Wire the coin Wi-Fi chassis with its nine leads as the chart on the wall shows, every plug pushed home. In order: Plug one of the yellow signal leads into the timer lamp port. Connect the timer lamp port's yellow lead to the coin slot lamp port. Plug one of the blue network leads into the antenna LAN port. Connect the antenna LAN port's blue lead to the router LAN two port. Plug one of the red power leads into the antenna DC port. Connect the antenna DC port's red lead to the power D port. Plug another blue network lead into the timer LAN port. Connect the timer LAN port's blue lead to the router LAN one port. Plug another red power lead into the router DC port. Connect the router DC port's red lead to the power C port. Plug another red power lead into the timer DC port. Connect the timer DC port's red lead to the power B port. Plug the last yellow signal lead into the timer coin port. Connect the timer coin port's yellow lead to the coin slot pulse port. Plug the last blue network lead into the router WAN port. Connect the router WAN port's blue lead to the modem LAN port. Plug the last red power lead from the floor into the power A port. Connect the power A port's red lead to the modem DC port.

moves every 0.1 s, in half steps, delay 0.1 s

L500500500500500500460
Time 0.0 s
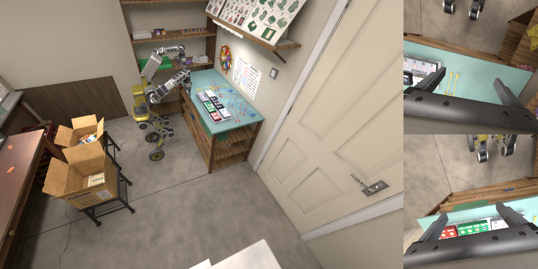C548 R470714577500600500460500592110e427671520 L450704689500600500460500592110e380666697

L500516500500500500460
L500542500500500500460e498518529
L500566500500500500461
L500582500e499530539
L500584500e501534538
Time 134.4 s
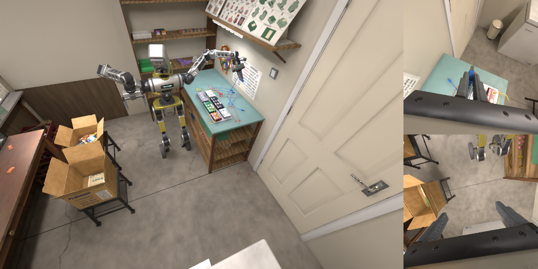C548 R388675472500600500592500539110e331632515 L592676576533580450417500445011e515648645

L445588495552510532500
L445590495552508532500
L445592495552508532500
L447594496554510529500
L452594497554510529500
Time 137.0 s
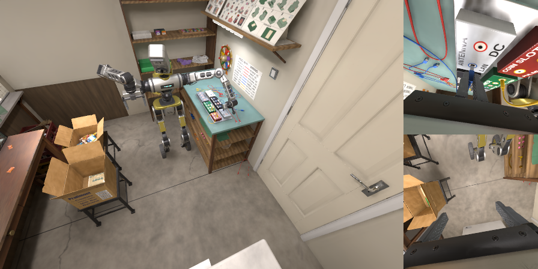C548 R388675472500600500592500539110e331632515 L563753574475576560407500462011e543663582

L500514500
L500516500
L500520500
L500520500
L500522500
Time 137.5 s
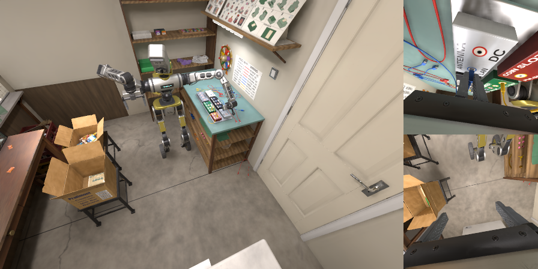C548 R388675472500600500592500539110e331632515 L563756574475575561407500462011e544665581

L500520500
L500514500
L500510500
L500504500
hold
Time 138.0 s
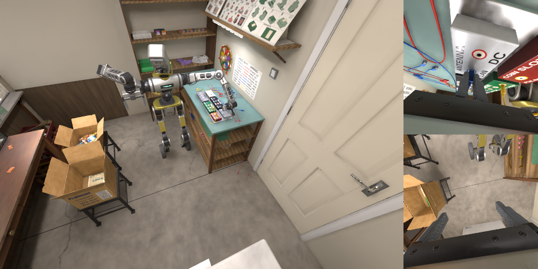C548 R388676472500600500592500539110e331632515 L563757574475575561407500462011e544666580

hold
hold
L500500500500500500500
hold
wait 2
L500500500500500500515
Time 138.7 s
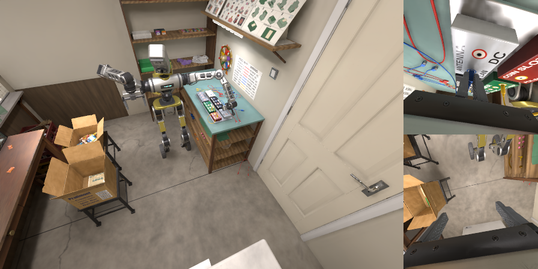C548 R388675472500600500592500539110e331632515 L563757574475575561407500462011e544665581

hold
hold
hold
L500488500
L501456497
L504426494495498498500
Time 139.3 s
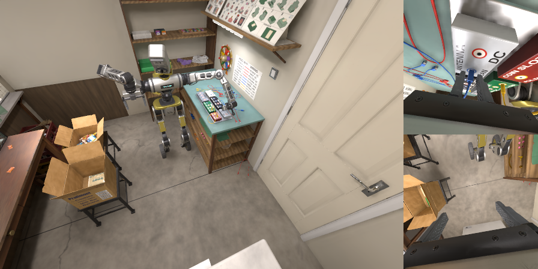C548 R388675472500600500592500539110e331632515 L563756574475575561407500462026e544664581

L511410494482494492500
L515418499469492486506e481440588
L520448501456490480500e471438588
L525476504450486476500e463444584
L531488508449482472500e463460590
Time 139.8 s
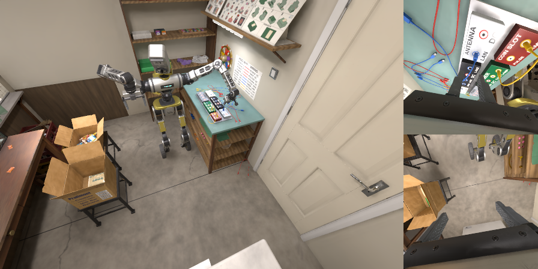C548 R388675472500600500592500539110e331632515 L567736574481590540410500457032e539649599

L541494513448480470500e462476593
L554498518450476468500
L569496526454470468500
L585496534460464466500
L598498540463462465500
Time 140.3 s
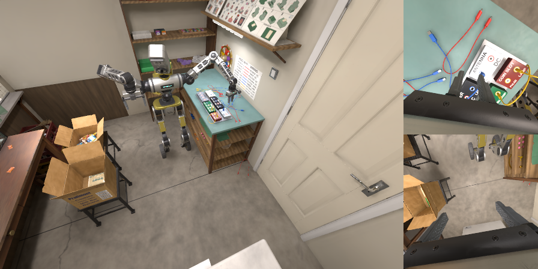C548 R388676472500600500592500539110e331632515 L580734578506599492422500438032e529643623

L606502544467460463500
L606508544471458462500
L599518542474458458500
L581530534478462457500
L553544521481472460500
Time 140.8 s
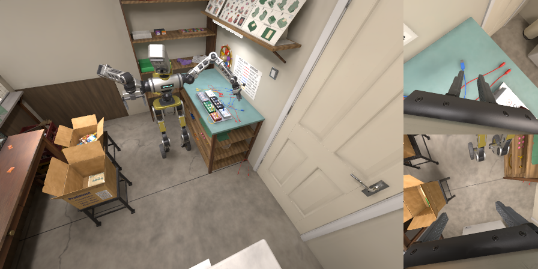C548 R388675472500600500592500539110e331632515 L607736589547584473451500413032e529648630

L529556510485480465500e546514417
L517564506491484476500e544536439
L509566507497490486500e534550470
L502550506e521540492
L499524503
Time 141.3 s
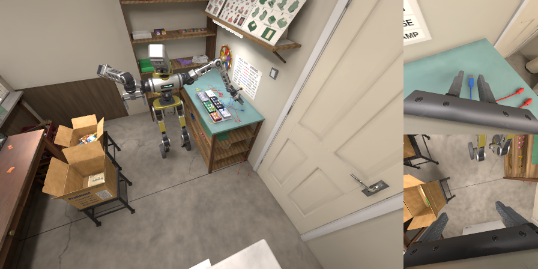C548 R388676472500600500592500539110e331632515 L616751593572564475468499405032e539655615

hold
L499500498
hold
hold
hold
